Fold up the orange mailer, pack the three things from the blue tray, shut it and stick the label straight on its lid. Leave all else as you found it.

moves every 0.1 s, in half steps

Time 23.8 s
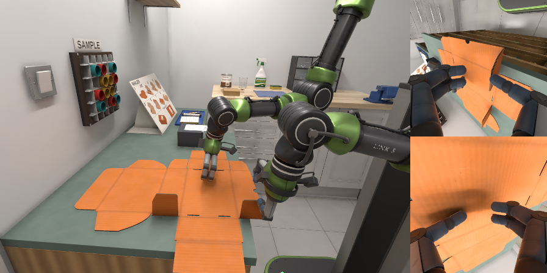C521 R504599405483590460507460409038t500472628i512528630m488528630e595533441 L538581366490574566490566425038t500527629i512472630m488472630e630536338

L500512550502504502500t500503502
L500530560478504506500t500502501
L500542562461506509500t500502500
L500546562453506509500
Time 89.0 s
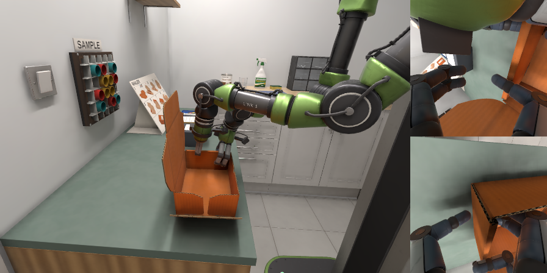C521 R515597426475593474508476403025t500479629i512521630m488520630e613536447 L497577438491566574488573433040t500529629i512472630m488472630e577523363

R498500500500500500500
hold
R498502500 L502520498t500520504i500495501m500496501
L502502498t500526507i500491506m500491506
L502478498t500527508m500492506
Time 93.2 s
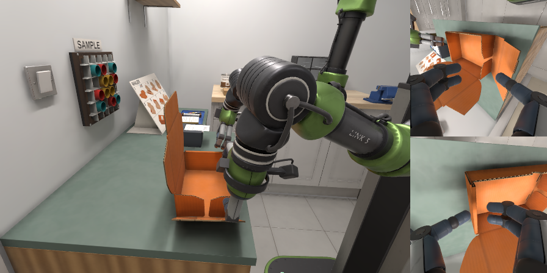C521 R514579425475593474508475403025t500479629i512521630m488521630e612536447 L514561341490571570491569429058t500538635i512463636m488464636e602535335

L503542375
L501570404
L501592434
L504578466
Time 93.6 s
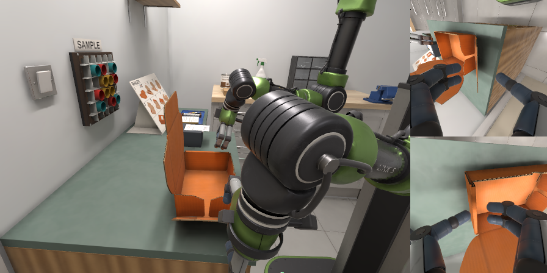C521 R514579425475593474508475403025t500479629i512521630m488521630e612536447 L515570324490571570491570429058t500538635i512463636m488464636e600534331

L503548486
hold
hold
hold
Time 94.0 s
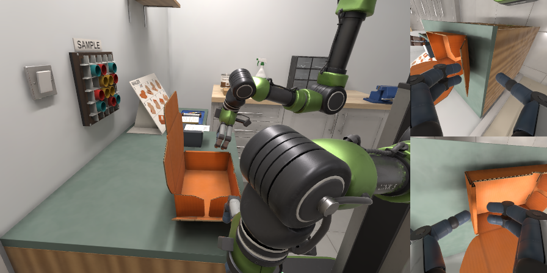C521 R514579425475593474508475403025t500479629i512521630m488521630e612536447 L515576322490571570491569428058t500538635i512463636m488464636e601534331

hold
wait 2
R502498502
R504498504 L502498502
hold
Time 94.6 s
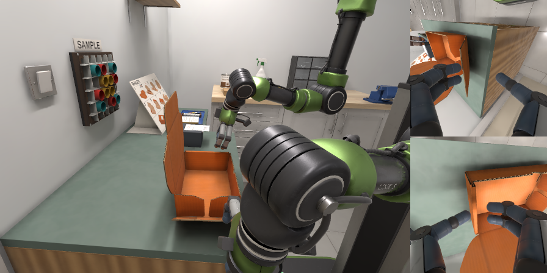C521 R514579425475593474508475403025t500479629i512521630m488521630e612536447 L515577322490571570491569428058t500538635i512463636m488464636e601534331

hold
R502498502 L502498502
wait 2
R490498505509502491500t500504500i500495500m500495500
R478496508521502484500
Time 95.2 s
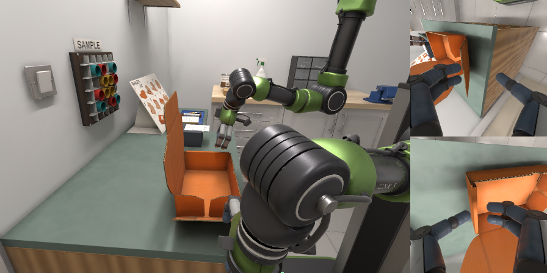C521 R515579425475593474508475403025t500479629i512521630m488521630e611536447 L515576322490571570491569428058t500538635i512463636m488464636e601534331

R469494508528504478500t500504500i500495500m500495500
R467494510532504476500t500504500i500495500m500495500
R467494510532506476500t500504500i500495500m500495500
R467494510532506476500t500504500i500495500m500495500
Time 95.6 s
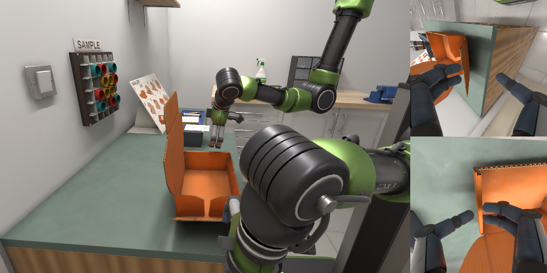C521 R509578427487599491504491400012t500485629i512514630m488514631e598534442 L515577322490571570491569428058t500538635i512463636m488464636e601534331

R469502510530506478500t500504500i500495500m500495500
R471512508529504480500t500504500i500495500m500495500
R480522505521502486500t500504500i500495500m500495500
R490528505t500504501i500495500m500495500
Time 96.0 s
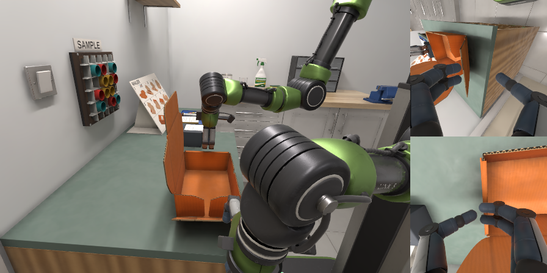C521 R505579429498600505501505400003t500489629i512509631m488509631e587530437 L515576322490571570491569428058t500538635i512463636m488464636e601534331

R498530504t500504501i500496500m500496500
R500528502t500504500i500497500
R502524502t500504498i500497499m500497499
R502518502t500508494i500493496m500493496
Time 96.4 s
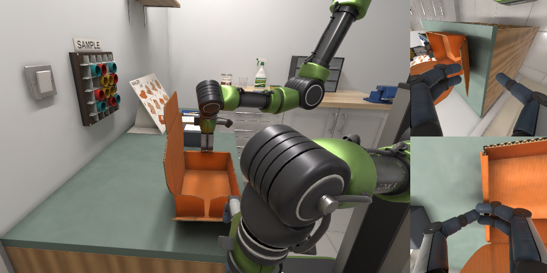C521 R504584429500600509501509400000t500493629i512504630m488504630e586530437 L515576322490571570491569428058t500538635i512463636m488464636e601534331

Rt500512491i500491495m500490495
R502516504t500508494i500494497m500494497
Rt500503498i500499501m500499501
R502512504t500498501i500503503m500503503
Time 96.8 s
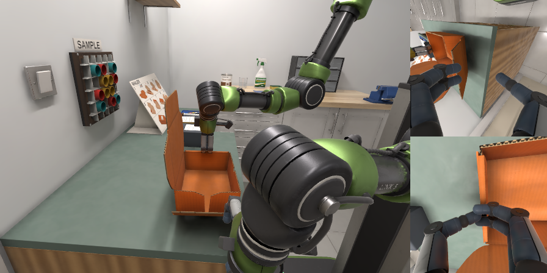C521 R504585429499600509501509400000t500495627i512500627m488500627e585530437 L515576322490571570491569428058t500538635i512463636m488464636e601534331

hold
Ri500503503m500503503
hold
L500504502
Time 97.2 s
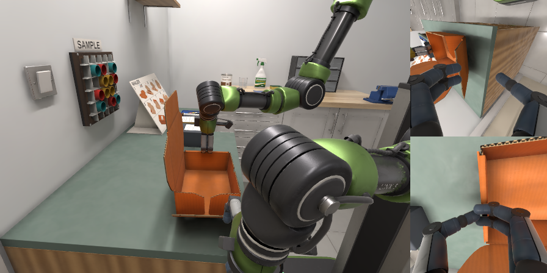C521 R504584429499600509501509400000t500494628i512501627m488501627e585530437 L515576322490571570491569428058t500538635i512463636m488464636e601534331

R502514502 L500528504
R502516498 L501556508498500500500
Ri500503503 L502562526486498499500
Rm500503503 L501550544476496500500
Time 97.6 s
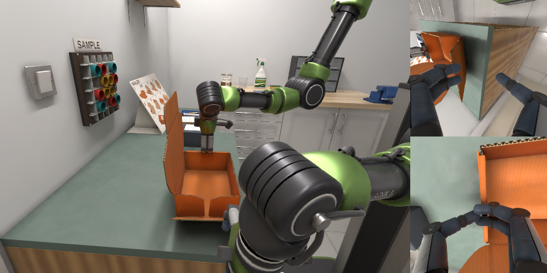C521 R504585428499600509501509400000t500493628i512501627m488501627e585530436 L515583323490572569491568427058t500538635i512463636m488464636e601535332

R502516502 L500520558484498501500
L501492564500500502500
L501476566516502501500
L501466568524504500500
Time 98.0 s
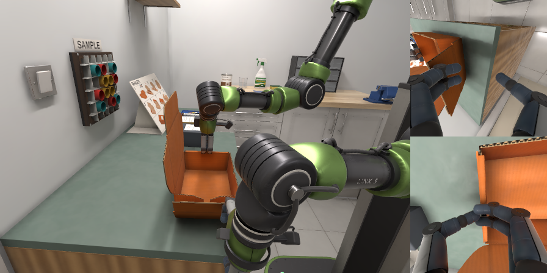C521 R504585428499600509501509400000t500493628i512501627m488501627e585529436 L515584332489575566491565425057t500538635i512463636m488464636e605535334

L499468576
Rt500499500 L500472588512502499500
L501476598
L501480604500500500500
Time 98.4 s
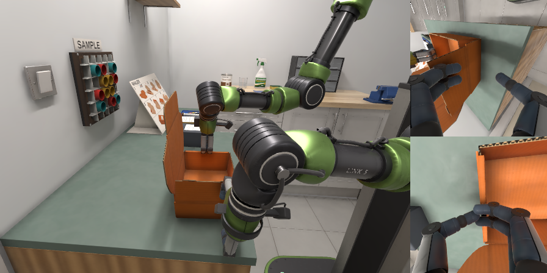C521 R504585428499600509501509400000t500493627i512501626m488501627e585529436 L515580345490569572490571430057t500538635i512463636m488464636e606536336

L504488608490498501500
Ri500504504 L504496608478498500500
L503504592472496500500
L501510572470496500500
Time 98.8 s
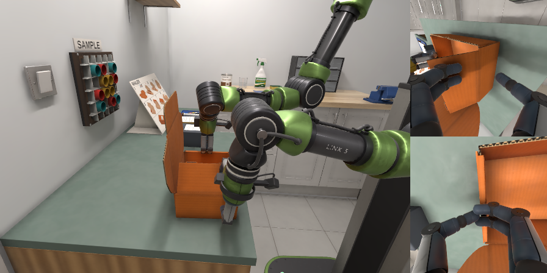C521 R504585428499600509501509400000t500493627i512501626m488501627e585529436 L515579361490575565491565424056t500538635i512466635m488464636e608536339

L502516550468496502500
Rm500504504 L500520534468496500500i500496502
L502520522466496500500i500495502
L501522516466494500500i500495502
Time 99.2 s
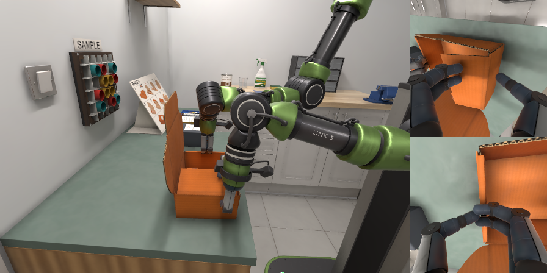C521 R504585428499600509501509400000t500493627i512501626m488501627e585529436 L515582367488585551493551414056t500538635i512466636m488464636e607536340

L505526518470496502500i500495502
L509528519478496504500i500496502
L509522515486498505500
hold
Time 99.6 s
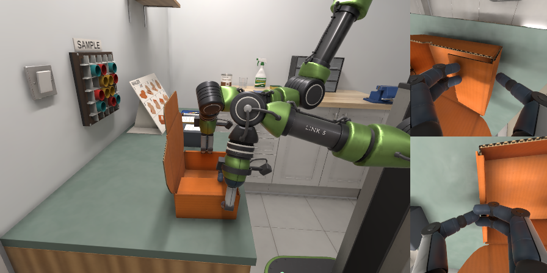C521 R504585428499600509501509400000t500493627i512501626m488501627e585529436 L516585370486591539495539408058t500538635i512461637m488464636e607536342

L502506504
Li500501500
hold
hold
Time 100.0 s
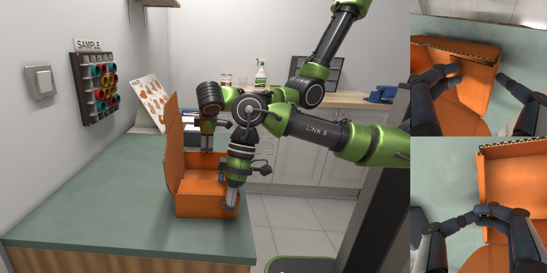C521 R504585428499600509501509400000t500493627i512501626m488501627e585529436 L516586370485591538494537407058t500538635i512461638m488464636e608536342

L498512502t500495494i500506494m500505494
L496522502500502504500i500507493
L496528500t500495495i500505496m500504495
L498528498498500506500t500502503i500499503m500504499
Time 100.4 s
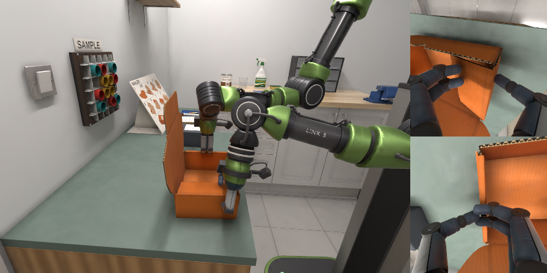C521 R504585428499600509501509400000t500493627i512501626m488501627e585529436 L516589370484591538493537408049t500534630i512465632m488469631e608536341

L500528496496500506500t500503504m500505500
L500528494494498506500m500505500
L500524494492498507500i500501501m500502500
L499520492490498507500t500495498i500505498m500502499
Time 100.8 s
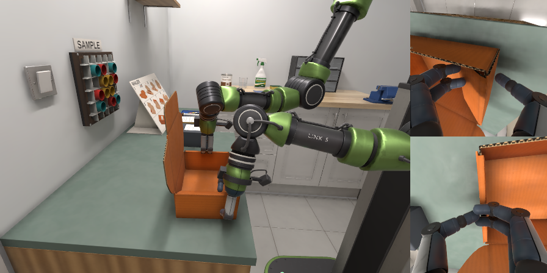C521 R504585428499600509501509400000t500493627i512501626m488501627e585529436 L515593369481591536493535407052t500537634i512463636m488472630e610536341

L500516494488498507500t500494498i500505498m500502499
L499512492488498507500
Rm500505504 L497510492488498507500t500498499
L497510492490498507500m500502500
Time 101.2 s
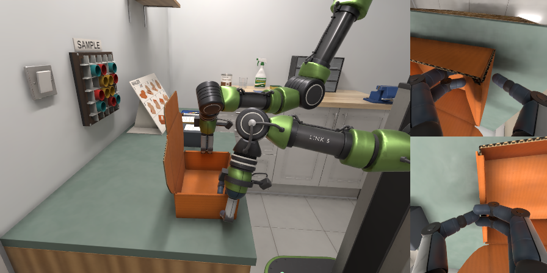C521 R504585428499600509501509400000t500493627i512501626m488501627e585529436 L515595368478593531492530405044t500531632i512467634m488472630e611536341

L497510492492498505500
L499510492492498503500
L499508492t500499499i500502499m500503500
L499506492t500498499
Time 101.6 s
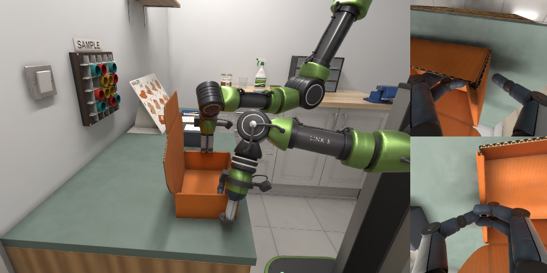C521 R504585428499600509501509400000t500493627i512501626m488501627e585529436 L515596367476593527493526404044t500531631i512467634m488472630e611536341

L499504492t500498499i500503499m500504500
Lt500495496i500506495m500507499
Lt500494496i500506496m500508499
Li500506497m500508499
